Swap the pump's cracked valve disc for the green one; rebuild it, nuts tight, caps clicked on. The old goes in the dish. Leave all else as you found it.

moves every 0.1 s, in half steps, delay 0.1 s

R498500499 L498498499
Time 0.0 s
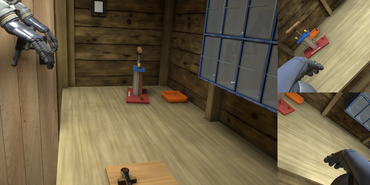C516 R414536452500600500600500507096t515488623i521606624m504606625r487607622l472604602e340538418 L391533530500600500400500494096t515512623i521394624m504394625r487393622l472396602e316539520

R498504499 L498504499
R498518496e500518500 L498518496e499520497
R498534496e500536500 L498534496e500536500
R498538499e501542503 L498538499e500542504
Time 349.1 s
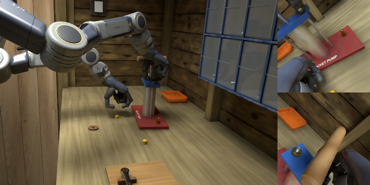C516 R516552476496600503592502540002t518534607i519557609m507545563r489542556l478542551e455515396 L483582481500600500405500468015t518474606i518431608m507457574r490460566l479461560e389537439

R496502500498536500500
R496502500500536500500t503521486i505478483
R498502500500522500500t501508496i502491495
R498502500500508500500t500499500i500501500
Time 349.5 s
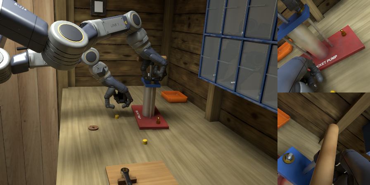C516 R516552475497600503598502519002t517534607i519557609m507545563r489542556l478542551e455514400 L483582481500600500405500468015t518474606i518431608m507457574r490460566l479461560e389537439

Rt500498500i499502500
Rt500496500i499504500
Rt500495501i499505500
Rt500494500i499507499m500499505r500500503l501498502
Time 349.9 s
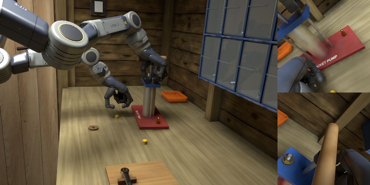C516 R516553476497600503598503518007t518531607i518561609m507545563r489542556l478542551e454514400 L483583481500600500405500468015t518474606i518431608m507457574r490460566l479461560e389537439

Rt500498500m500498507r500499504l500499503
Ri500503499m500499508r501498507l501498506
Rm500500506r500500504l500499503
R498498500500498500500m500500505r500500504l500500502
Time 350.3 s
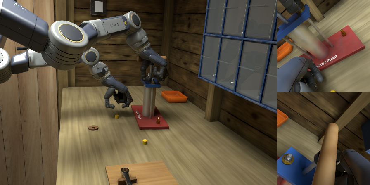C516 R516553475497600503598502518011t518528607i518566608m507544571r490541562l478540556e454514400 L483582481500600500405500468015t518474606i518431608m507457574r490460566l479461560e389537439

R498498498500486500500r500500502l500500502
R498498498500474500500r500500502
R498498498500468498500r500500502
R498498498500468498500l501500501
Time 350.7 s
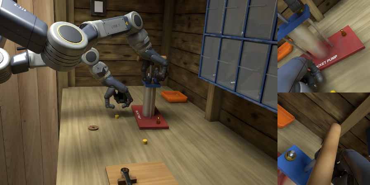C516 R516553475497600502594502534011t518529607i518566608m507543574r490541564l478540558e455515397 L483582481500600500405500468015t518474606i518431608m507457574r490460566l479461560e389537439

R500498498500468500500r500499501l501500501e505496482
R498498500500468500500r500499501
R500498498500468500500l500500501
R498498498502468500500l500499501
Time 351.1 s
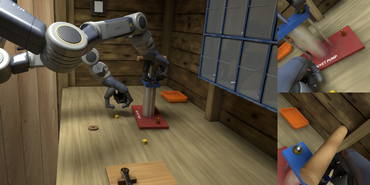C516 R516553475496600501583502556011t518529607i518566608m507543574r490540566l479540559e455515394 L483582481500600500405500468015t518474606i518431608m507457574r490460566l479461560e389537439

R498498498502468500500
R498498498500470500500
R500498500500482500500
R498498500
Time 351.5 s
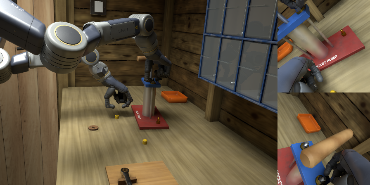C516 R517552475496600501570502571011t518529607i518566608m507543574r490540566l478539560e456515393 L483582481500600500405500468015t518474606i518431608m507457574r490460566l479461560e389537439

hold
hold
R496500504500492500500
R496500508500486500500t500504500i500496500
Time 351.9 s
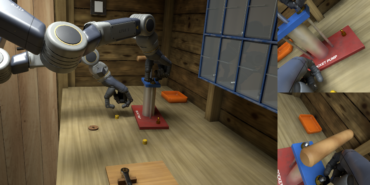C516 R516553475496600501568502573011t518529607i518566608m507543574r490540566l478539560e456515393 L483582481500600500405500468015t518474606i518431608m507457574r490460566l479461560e389537439

R496500508500490500500t500505500i500495500
R498500502i500495500
Ri501495500
Rt500497499i501495500
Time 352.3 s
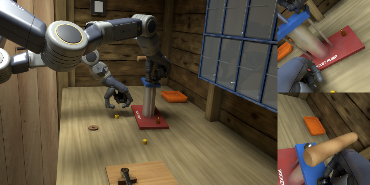C516 R516553476496600501565502576004t518533607i518560608m507543574r490540566l478539560e456514394 L483582481500600500405500468015t518474606i518431608m507457574r490460566l479461560e389537439

R498498500i501495500
Rt500499499i500499499
Rt500504499i500497498m500500499r500500499l501501499
Rt500505499i500497498m500500498r500500498l501501498
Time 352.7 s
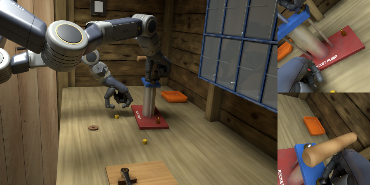C516 R516553476496600501565502576004t518532606i519558608m507543574r490540566l479539559e456514394 L483583481500600500405500468015t518474606i518431608m507457574r490460566l479461560e389537439

Rt500504499
Rt500505498i501495497m500500498r500500498
Ri501493497l500500499
Rt501506497m500500498r500501498
Ri502492496l500500499
hold
Rt501508496i502491495l500500499
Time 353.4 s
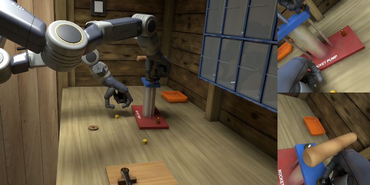C516 R516553476496600501565502576003t518533607i519558608m507543570r490541562l479540557e456514394 L483582481500600500405500468015t518474606i518431608m507457574r490460566l479461560e389537439

hold
Rt500509495i501490494m500500499r500500499
hold
Rt501510495i502488494
hold
Rt501511494i502487492m500500499r500500499l500500499
hold
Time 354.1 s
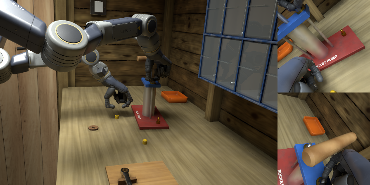C516 R517552476496600501565502576003t519533607i522557609m507543569r490541561l478540556e456514394 L483582481500600500405500468015t518474606i518431608m507457574r490460566l479461560e389537439

Rt500513493i499487491
Rt502515492i495489493
Rt503515492m500501499r500501499l501501499
Rt506516491i500486491
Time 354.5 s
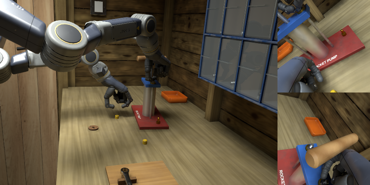C516 R515552477495600501564502576002t514534607i519557609m507544568r490541561l478540555e456514394 L483582481500600500405500468015t518474606i518431608m507457574r490460566l479461560e389537439

Ri503485490
R506502492500504498500t507517489i504484489
R506502492498516498500t507518489m500500499
R506502492498530500500
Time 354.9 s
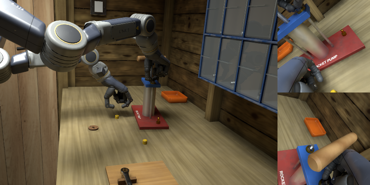C516 R515552477496600501568502574002t514533607i518557609m507544567r490542560l479541554e455515394 L483582481500600500405500468015t518474606i518431608m507457574r490460566l479461560e389537439

R506502490500538500500t507519488i504483488r500500499
R504502490500538500500t506515491i503486491
R504502488500524500500t502506498i501495498e502496500
Rt499498500i500501500r500500501
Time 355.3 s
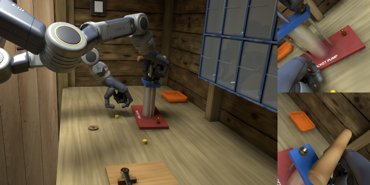C516 R515553477496600502582502557000t518535607i519556608m507544567r490542559l479541554e455515395 L483582481500600500405500468015t518474606i518431608m507457574r490460566l479461560e389537439

R504500488t496496501i499503501
Rt497495501i499505501
Rt498495501i499504500
Rt501495500i499508499m500499504r500500502l500500502
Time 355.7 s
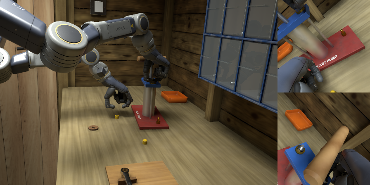C516 R517553475496600502583502555008t514530608i518560609m507544567r490542560l479541554e455515394 L484583480500600500405500468015t518474606i518431608m507457574r490460566l479461560e389537439

Rt502498499i499506499m500499505r500498503l500500503
Rt503500498i500503499m499500506r500499504
Rr500499503
Rm500500503l500500502
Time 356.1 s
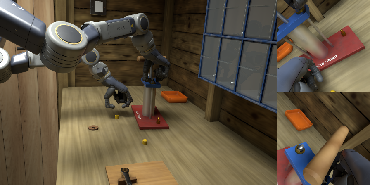C516 R516553476496600502583502555012t517528606i518566608m506544573r491540564l479541557e455515394 L483582481500600500405500468015t518474606i518431608m507457574r490460566l479461560e389537439

R498498498500490500500r500500502
R498498496500478500500m500500501l500499501
R500498494500472498500
R500498494500474498500l500499501
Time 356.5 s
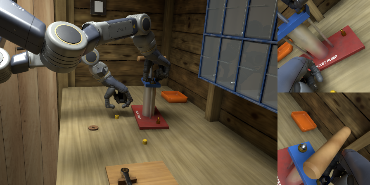C516 R516553475496600501575502566011t517528606i518565608m506544574r491540566l478540559e455515393 L483582481500600500405500468015t518474606i518431608m507457574r490460566l479461560e389537439

R498498496500484500500
hold
hold
L496512502
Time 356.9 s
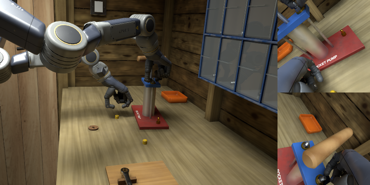C516 R516553474496600501570502572011t517528606i518565608m506544574r491540566l478539559e456515392 L483582481500600500405500468015t518474606i518431608m507457574r490460566l479461560e389537439

L494526502
L494530502
L496526500
L498522500
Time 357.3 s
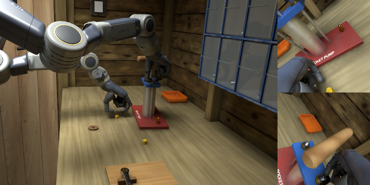C516 R516553474496600501570502571011t517528606i518565608m506544574r491540566l478539559e456515392 L483588481500600500405500468015t518474606i518431608m507457574r490460566l479461560e387539441

L498518500
R498498500 L498510500
L498502500
hold
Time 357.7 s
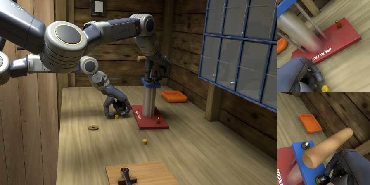C516 R517553474496600501570502571011t517528606i518565608m506544574r491540566l478539559e456515393 L483591481500600500405500468015t518474606i518431608m507457574r490460566l479461560e387540442

Lt500496500i500504500
Lt500495500i500505500
Li500505500
Li501505500
Li501505500
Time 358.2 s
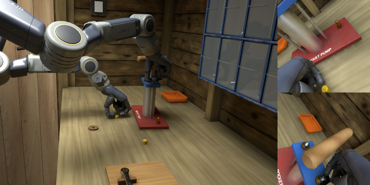C516 R517553474496600501570502571011t517528606i518565608m506544574r491540566l478539559e456515393 L483591481500600500405500468008t518470607i518437608m507457574r490460566l479461560e387540442

Lt500499500i501505500
Lt500498500i500505500
Lt500496500i500505500
Lt500496500i500505500
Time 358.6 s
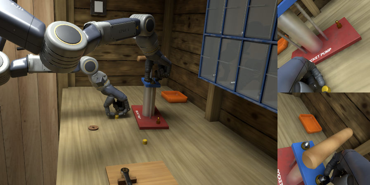C516 R517553474496600501570502571011t517528606i518565608m506544574r491540566l478539559e456515393 L483591481500600500405500468003t518468607i518443608m507457574r490460566l479461560e387540442

Lt500500499i500501499
Lt501497497i501504497m500500498r500500498l500500498
Lm500500497r500500497
Lt500495498i501505498m500500497l500500497
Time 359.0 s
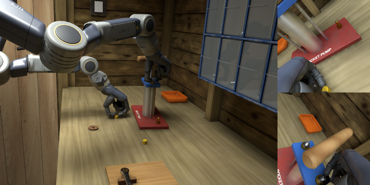C516 R517553474496600501570502571011t517528606i518565608m506544574r491540566l478539559e456515393 L483591481500600500405500468003t518467607i518443608m507456573r490460565l479461558e387540442

Lm500500497r500500497
Lm500500497r500500497l501499498
Li501506497m500500497r500500497l501499498
hold
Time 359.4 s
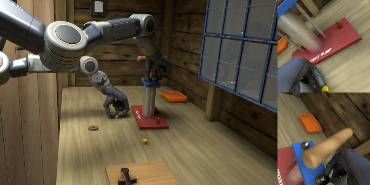C516 R517553474496600501570502571011t517528606i518565608m506544574r491540566l478539559e456515393 L483591481500600500405500468003t518467607i518443608m507456568r490460561l479460555e387540442

Lm500500497r500500497l500500498
hold
Lm500500497r500499497l500500498
R496498492 L498490500e508492492
R495498482 L498476500m500499497l500499498
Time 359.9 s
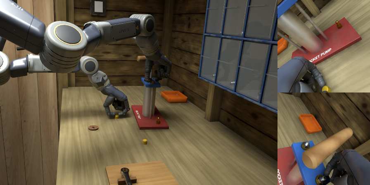C516 R516553474496600501570502571011t517528606i518565608m506544574r491540566l478539559e456515392 L483590481500600500405500468003t518467607i518443608m507456565r490459558l479460553e387539441

R493496470 L500454500
R493494458 L502434502500502500500r499499499
R492496434 L506418510500510500500
R491504414500502500500t500498500i499503500e484524431 L509406516500516500500e548478494
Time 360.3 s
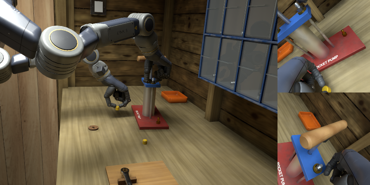C516 R515552464496600501570502571011t517528606i518565608m506544574r491540566l478539559e454519384 L484577482500600500404500471003t517467607i518443608m507455563r490459557l478459551e391536439

R489524416500510500500 L511402520500520500500r500498499e560470494
R489546426500520500500t500498500 L511402522500520500500e568466500
R486562435500528502500 L513406524500520500500e574462505
R486568441500530502500 L519412527498520500500e578456511
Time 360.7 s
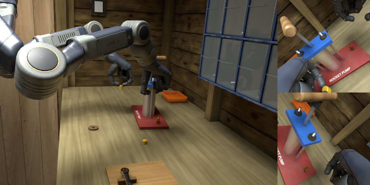C516 R514561447496600502579502561015t517526606i517568608m506544574r491540566l478539559e447528371 L487556487500600500401500486003t517467607i518443608m507455563r490457556l478459551e405529439

R486572443498530500500 L531428531498516500500e579456521
R486570443498530500500 L545446536500512500500e575458529
R486564447498528500500 L559468542e573462539
R490554456500524500500 L570486546500502500500e566466546
